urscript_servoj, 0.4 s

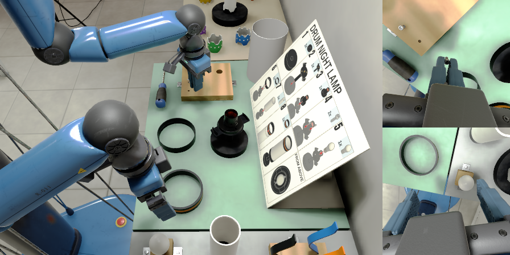R joints -29 -6 119 0 -103 0, 383 -49 1003, 15 9 -98, 48 -87 0, 94. L joints 22 -2 97 -2 -93 20, 405 357 902, 3 5 -100, 68 -74 -2, 8. Torso joints 832. Base. Camera 509 -318 1554, -12 61 -78, 99 13 -5
servoj([-0.5003, -0.1009, 2.0796, 0.0045, -1.8027, -0.0033]) # right
rq_move(0) # right
servoj([0.3863, -0.0359, 1.7000, -0.0372, -1.6200, 0.3521]) # left
rq_move(234) # left
set_torso([0.832])
set_base([0.000, 0.000, 0.0000])

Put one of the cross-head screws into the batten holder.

servoj([0.2938, 0.0139, 1.6936, 0.0101, -1.6675, -0.1702]) # left
rq_move(255) # left
